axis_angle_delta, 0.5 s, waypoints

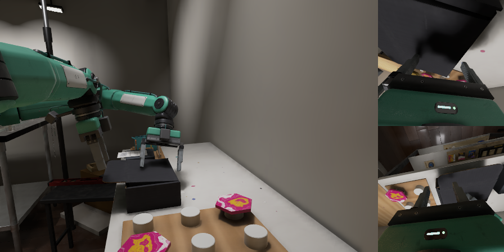R 506 -67 149, 19 1 -98, 2 100 1, 60. L 670 23 86, -19 -50 -84, 98 -2 -21, 110. Base. Camera 593 -729 345, 22 96 -17, 97 -23 -3

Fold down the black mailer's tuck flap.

right position: 0.1 9.0 -3.2; rotation: 0.02 1.00 0.04 10.7
left position: -0.1 0.0 -0.2; rotation: -0.11 -0.99 0.00 1.5
base: 0.0 0.0 0.0
